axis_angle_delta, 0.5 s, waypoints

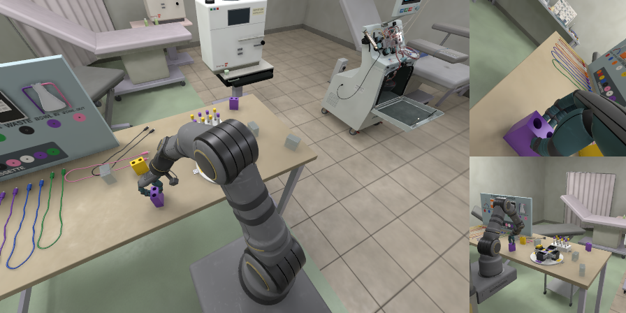R 455 220 70, 0 0 -100, 22 98 0, 23, tips 13 22 104, 17 57 105, 3 57 105. Base. Camera 9 123 672, 58 -30 -76, -46 -89 0

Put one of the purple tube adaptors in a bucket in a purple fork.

position: 2.2 -6.8 5.1; rotation: 0.00 0.00 -1.00 16.6; gripper: 0.8; thumb: 0.1 1.6 -0.4; index: 0.0 -1.1 -0.3; middle: 0.0 -0.6 -0.2
base: 0.0 0.0 0.0
